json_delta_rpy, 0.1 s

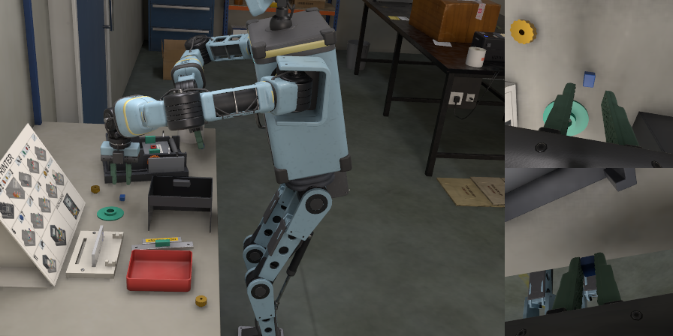R 286 -126 69, -26 -2 -97, 5 -100 0, 15. L 526 181 73, -1 0 -100, -100 4 1, 32. Base. Camera 283 1873 959, -9 -89 -44, -100 6 7

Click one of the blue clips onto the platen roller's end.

{"right": {"position": {"x": 17.1, "y": -4.4, "z": 14.6}, "rotation": {"roll": 0.0, "pitch": 0.0, "yaw": 1.3}, "grip": 0.00}}
